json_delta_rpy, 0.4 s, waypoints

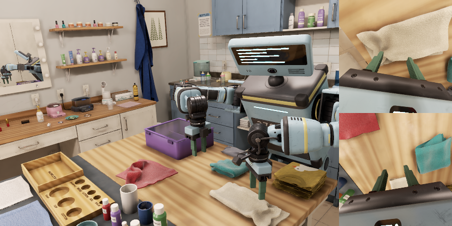R 532 -118 140, -1 0 -100, -100 4 1, 45. L 536 167 74, 1 0 -100, -56 -83 0, 65. Base. Camera 1286 631 619, -60 -75 -27, -76 64 -7

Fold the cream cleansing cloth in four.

{"right": {"position": {"x": 13.7, "y": -57.9, "z": 3.2}, "rotation": {"roll": 0.1, "pitch": 0.0, "yaw": 1.7}}, "left": {"position": {"x": 0.8, "y": -34.5, "z": -26.9}, "rotation": {"roll": -0.2, "pitch": 0.2, "yaw": 25.7}}, "base": {"forward": 0.0, "left": 0.1, "turn_left": 0.0}}
